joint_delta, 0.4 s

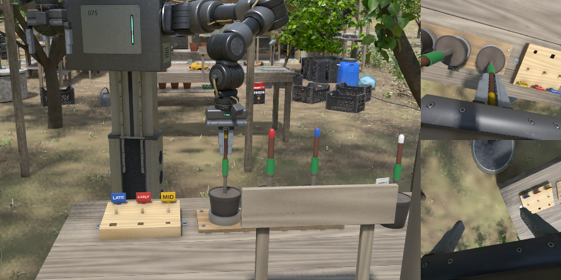R joints 145 15 -119 130 -47 34 -156, 370 -116 487, 0 0 -100, 0 100 0, 110. L joints 100 54 -123 96 -65 3 -36, 499 443 224, 1 0 -100, 21 -98 0, 11. Torso joints 893. Base. Camera 1736 555 588, -96 -12 -26, -13 99 0

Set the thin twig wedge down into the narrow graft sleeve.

L500500500500500500500519 B500500500
